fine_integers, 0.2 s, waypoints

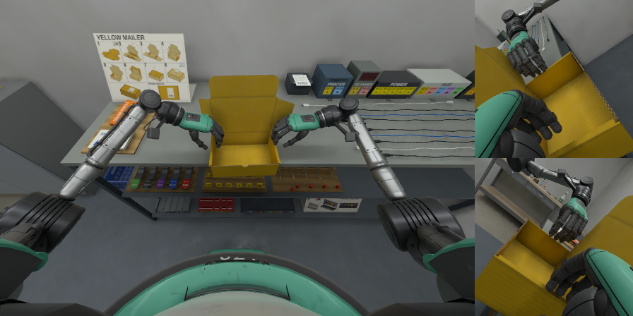R 490 -161 929, -1 45 -89, -3 89 45, 31, tips 15 24 124, 21 69 126, 5 71 124, -12 69 121, -27 72 109. L 469 91 941, 0 -21 -98, -9 97 -21, 30, tips 15 -24 124, 21 -69 125, 4 -69 125, -13 -70 121, -28 -72 109. Base. Head 0 50. Camera 101 0 1361, 60 0 -80, 0 -100 0
49025,-16060,92861,554,-30505,-7236,3079,1483,2424,12448,2103,6947,12570,472,7057,12429,-1232,6942,12150,-2733,7213,10895,46862,9104,94090,1387,-31122,3361,3025,1520,-2382,12425,2145,-6901,12497,398,-6913,12518,-1256,-6998,12146,-2768,-7168,10894,0,0,0,-13,8742

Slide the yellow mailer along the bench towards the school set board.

49019,-16030,91128,512,-30484,-7085,2991,1469,2438,12447,2100,6957,12566,444,6927,12544,-1233,7005,12136,-2726,7148,10898,46883,9082,93987,1385,-31104,3356,3014,1532,-2318,12421,2142,-6907,12495,401,-6919,12515,-1254,-7003,12143,-2756,-7181,10872,-13,8,3,7,8726
